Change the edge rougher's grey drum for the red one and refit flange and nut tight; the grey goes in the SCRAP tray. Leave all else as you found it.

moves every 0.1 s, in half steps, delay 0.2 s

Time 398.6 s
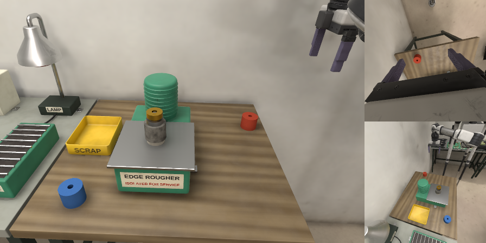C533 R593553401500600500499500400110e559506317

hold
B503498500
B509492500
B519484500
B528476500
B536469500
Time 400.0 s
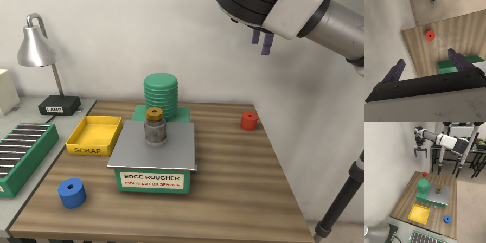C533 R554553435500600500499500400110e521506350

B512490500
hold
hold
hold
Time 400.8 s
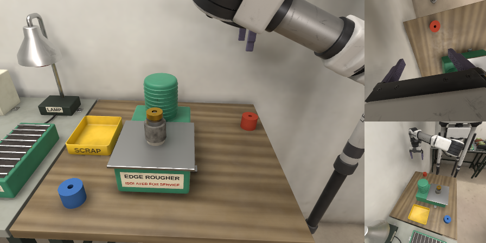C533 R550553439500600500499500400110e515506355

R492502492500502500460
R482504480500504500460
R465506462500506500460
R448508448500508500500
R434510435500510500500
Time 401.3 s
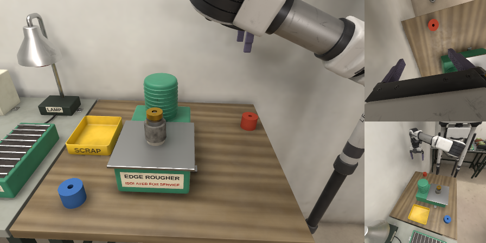C533 R546554435500600500496500400110e514508350

R430512428500512500463
R427512425500512500500
R427512425498514501500
R427512425498514501500e516512415
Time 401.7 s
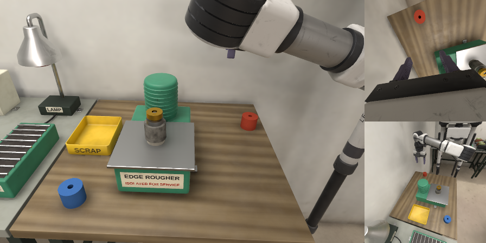C533 R530556419500600501487501401070e513514333

R427512425498512501500e526494414
R427512425500512500500e527502418
R427512425500512500500
R427514425500512500500e528508434
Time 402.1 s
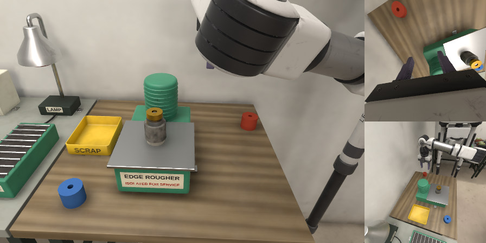C533 R516558405500600500478500402060e518516315

R427514425498512501500e533492439
R427512423499512502500e531498446
R427512425501514502500e526512451
R428512426500514500500e520522459
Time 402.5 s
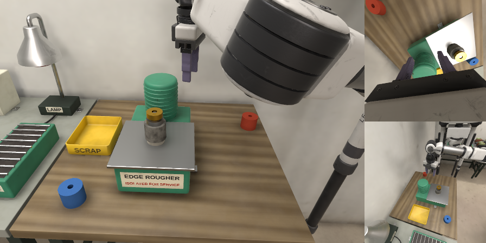C533 R501561389500600500470500405060e524517302

R433514431500512500500
R442518441498510501500
R456524454498506501500
R474526474
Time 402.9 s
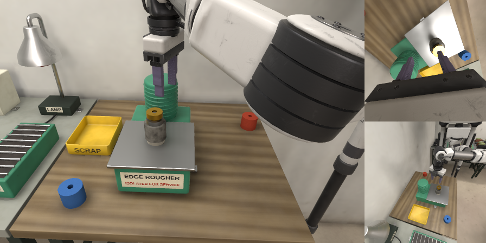C533 R486565373500600500460500408060e528522295

R489526489501502502500
R498516499
hold
R501500502
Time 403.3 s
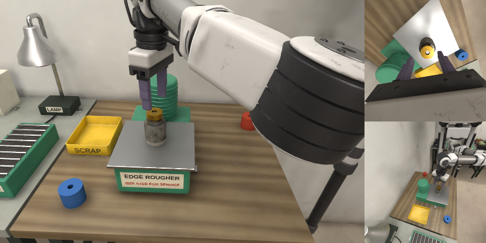C533 R484569371500600500459500409060e528525293

hold
R500500500
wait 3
R499508496
R498516492500500500494
R497528490
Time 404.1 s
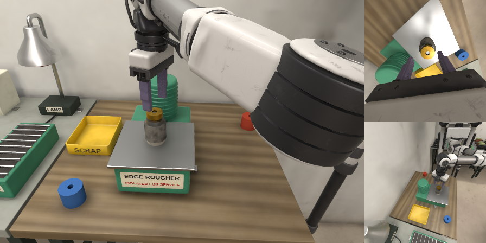C533 R484570371500600500459500409060e528525293

R496536493
R499534496499502498500
R499522498
R500512500500500500500
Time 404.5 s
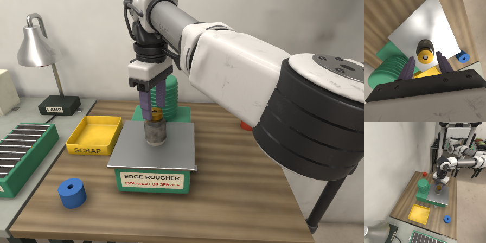C533 R483577369500600500459500409054e529528291

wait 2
R500500500500500500460
R500500500500500500460
R500500500500500500460
hold
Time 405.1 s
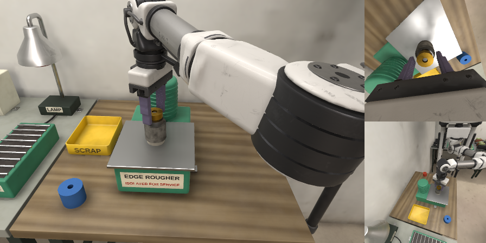C533 R483578369500600500459500409054e529529291

hold
R500498500500500500461
hold
hold
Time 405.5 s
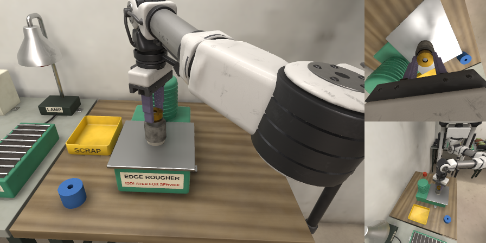C533 R483578369500600500459500409036e529529291

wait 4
R500498500500452500500
R500498500500402500500
R500498500500378500500
R500498500498378501500
R500496500498378501500
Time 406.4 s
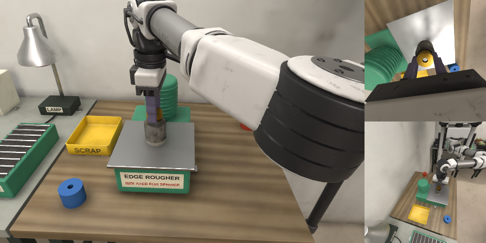C533 R483578369500600500524500403036e529527291

R500496500498378501500
R500496500500378500500
R500496500500378500500
R500496500499378498500
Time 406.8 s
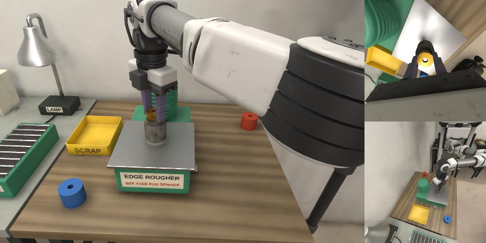C533 R483577369500600500585500447036e530522291

R501496502499376498500
R499494502499376498500
R498494501499378498500
R498494501500378500500
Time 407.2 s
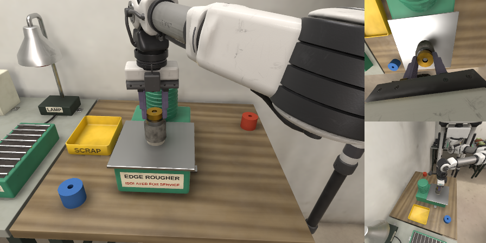C533 R483577369500600500591500542036e531517292

R498494501500378500500
R498494501500378500500
R498494501500376500500e502480508
R498492501500376500500e498504501
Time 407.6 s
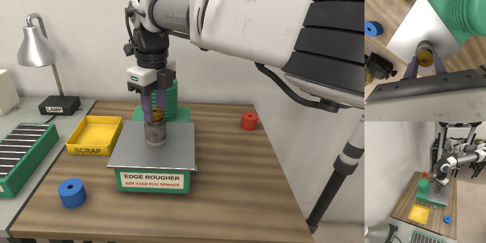C533 R483577369500600500536500593036e533510293

R498492501500378500500e499500502
R498492501500378500500e498504501
R498492501500378500500e498500501
R498492499500378500500e501492502
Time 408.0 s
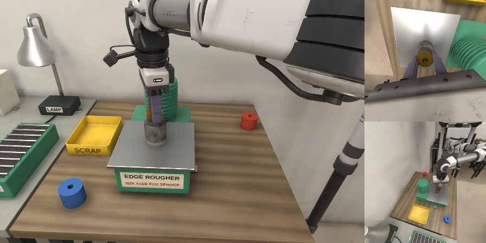C533 R483577369500600500451500587036e532510293

R498492499500376500500e498502501
R498490499500376500500e501498502
R498490499500386500500e504484505
R498490499500426500500
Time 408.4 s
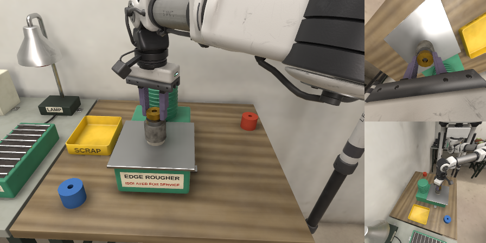C533 R483577370500600500402500517036e532510293

R499490498500470500500
hold
hold
R499490498500500500512
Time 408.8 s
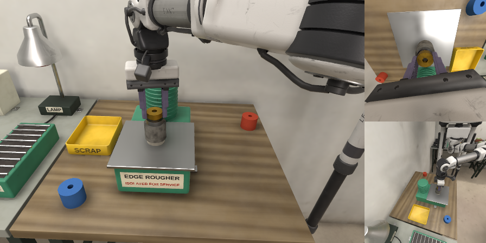C533 R483577370500600500401500484036e533508294

hold
hold
R499490498500502500500
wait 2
R500502500500508500500
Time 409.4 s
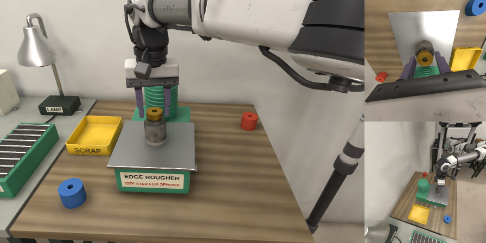C533 R483576369500600500401500484048e533508294

R500502500500548500500
R500502500500590500500
R501502502500612500500
R500500500500616500500
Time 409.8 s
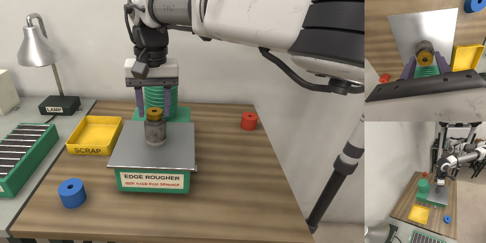C533 R483576369500600500400500507048e532510293

R500500500500618500500
R500500500500618500500
R500502500500618500500e493534496
R500500500500618500500
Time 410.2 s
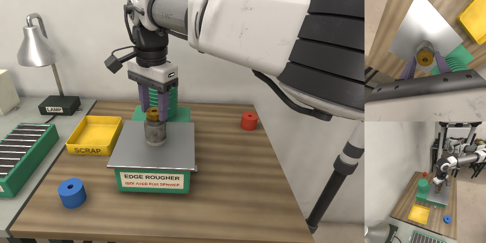C533 R483576369500600500438500579048e531516292

R500502500500616500500
R500500500500616500500
R500500500500618500500
R500500500500618500500
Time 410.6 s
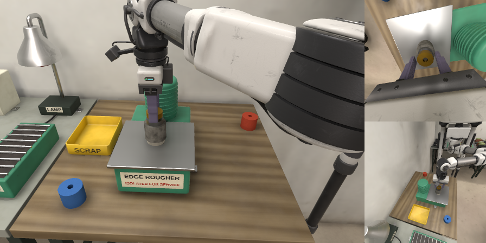C533 R483576369500600500518500598048e530521292

R500502500500618500500
R500502500500616500500
R500502500500616500500
R500500500500618500500
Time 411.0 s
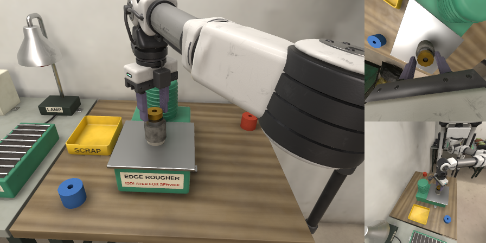C533 R483577369500600500586500551048e529525291

R500500500500618500500
R500500500500618500500e496522501
R500500500500616500500
R500502500500616500500
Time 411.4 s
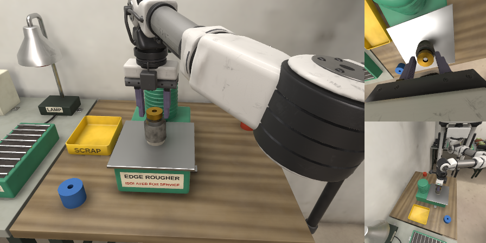C533 R483577369500600500595500470048e529529291

R500500500500618500500
R500500500500618500500
R500502500500618500500
R500502500500618500500e502486499
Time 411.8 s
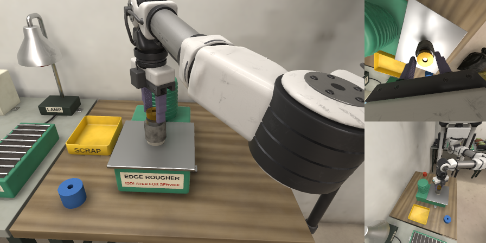C533 R483577369500600500541500409048e528532291

R500500500500616500500
R500500500500608500460
R500500500500570500460
R500500500498528501460
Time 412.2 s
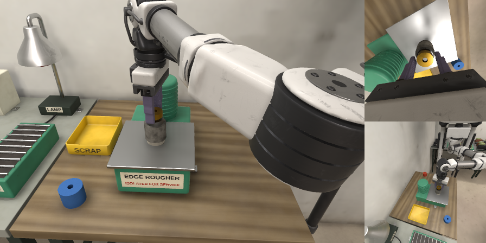C533 R483577369500600500460500409048e528531291

R500500500
R500500500500500500463
hold
R500500500500492500500
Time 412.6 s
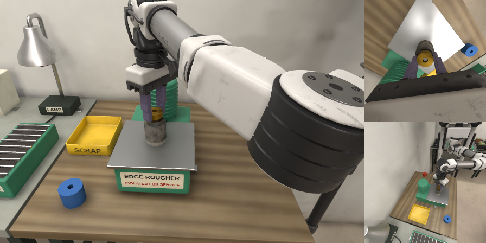C533 R483577369500600500441500419036e528531292

R500500500500452500500
R500500500500410500500
R500500500500386500500
R500498500500382500500
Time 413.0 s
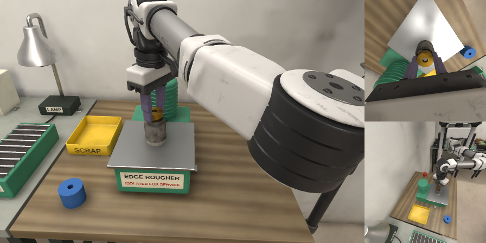C533 R483577369500600500460500408036e528530292

R500498500500382500500
R500498500500382500500
R500498500500380500500
R500498500500380500500
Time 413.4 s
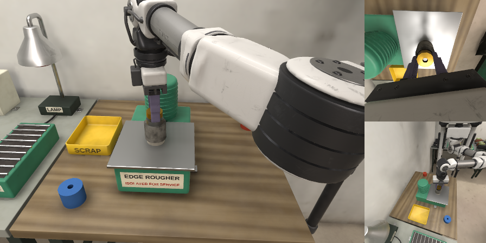C533 R483577369500600500542500409036e529526291

R500498500500382500500
R500496500500382500500
R498496501500382500500
R498496501500382500500
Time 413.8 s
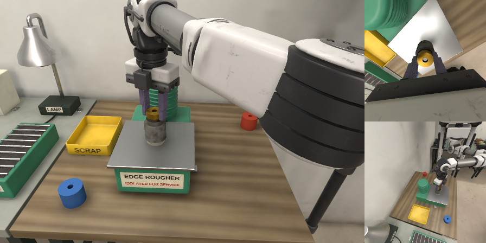C533 R483577369500600500596500472036e530522291

R498496501500382500500
R498496501500380500500
R498496501500380500500
R498496501500382500500
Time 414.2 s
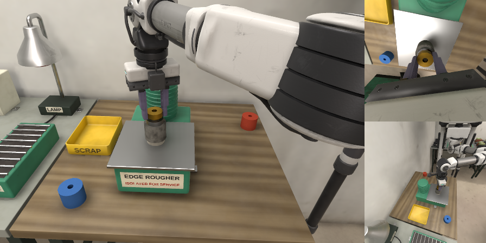C533 R483577369500600500584500554036e531517292

R498494501500382500500
R498494501500382500500
R498494501500382500500e502484506
R498494501500380500500e498502501
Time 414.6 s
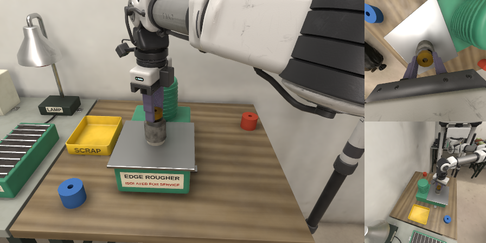C533 R483577369500600500504500600036e533510293

R498494501500380500500
R498494501500382500500e499498502
R498492501500382500500e498504501
R498492501500382500500e501494504
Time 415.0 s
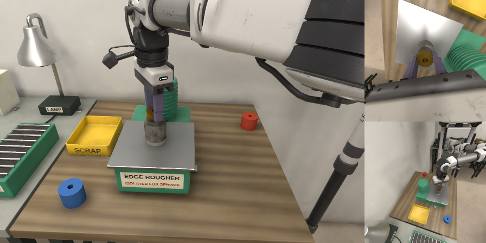C533 R483577369500600500427500569036e533510293

R498492501500382500500
R498492501500388500500
R498492501500428500500
R500492500500472500500
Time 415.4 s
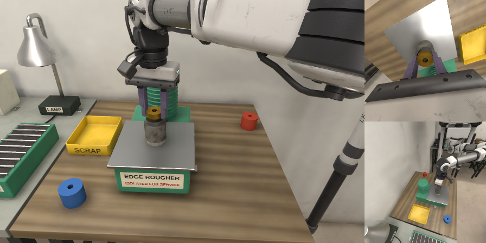C533 R483577369500600500400500502036e533507294

hold
hold
R500492500500500500512
hold
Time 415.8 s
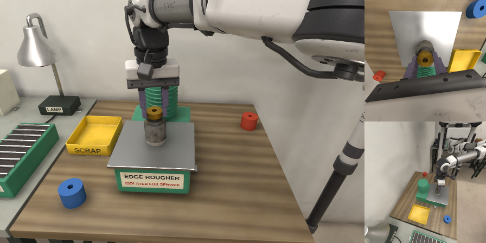C533 R483577369500600500402500480036e534505295

hold
hold
hold
hold
R499502498499508498500
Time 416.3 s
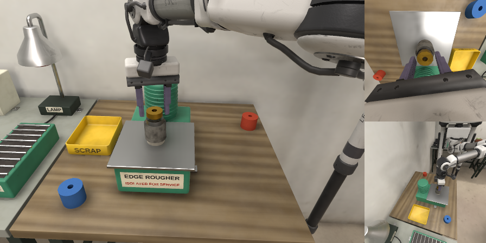C533 R483575369499600500402499480048e534505295

R500502500499548498500
R500502500500590500500
R500502500500612500500
R499500498500616500500
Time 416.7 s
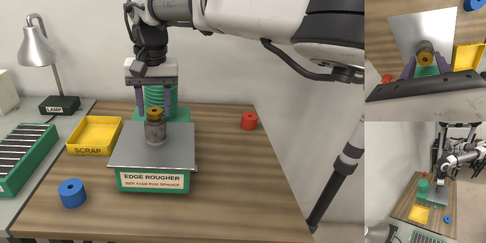C533 R483576370500600500401500512048e533508294

R500500500502618499500
R500502500500618500500
R500502500500618500500e492534494
R500500500500616500500
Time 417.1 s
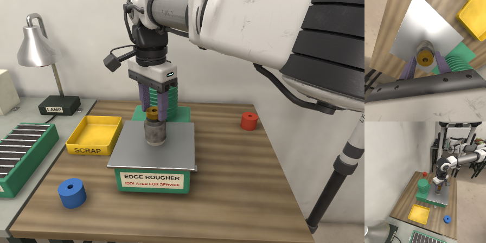C533 R483576369500600500443500582048e532514293

R500500500500616500500
R500502500500618500500
R501502502500618500500
R500500500500618500500
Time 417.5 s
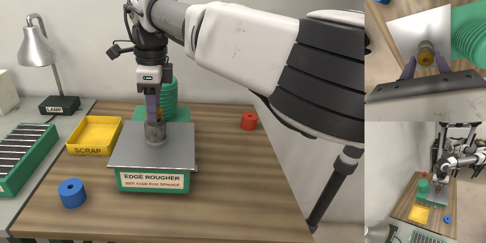C533 R483576369500600500524500597048e530520292

R500500500500616500500
R500500500500616500500
R500500500500618500500
R500502500500618500500
